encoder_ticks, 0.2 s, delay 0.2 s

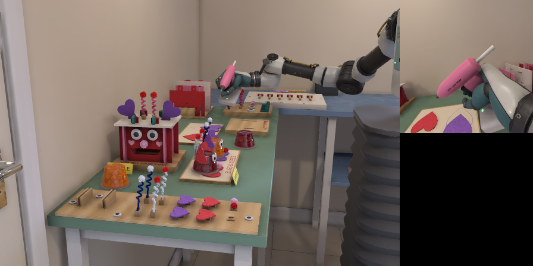R joints 23 52 72 112 -35 -15, 609 -470 160, 59 65 -48, 80 -38 46, 0, tips 3 21 123, 19 33 103, 5 37 103, -8 26 75, -17 26 85. Torso joints 360. Base. Camera 350 1165 434, 19 -94 -27, -98 -20 0
2312,2634,2865,3325,1654,1874,0,3,21,123,19,33,103,5,37,103,-8,26,75,-17,26,85,360,0,0,2048

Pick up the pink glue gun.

2299,2635,2898,3295,1669,1907,0,2,22,123,19,33,102,5,37,103,-9,26,71,-14,25,82,360,-1,-42,2050
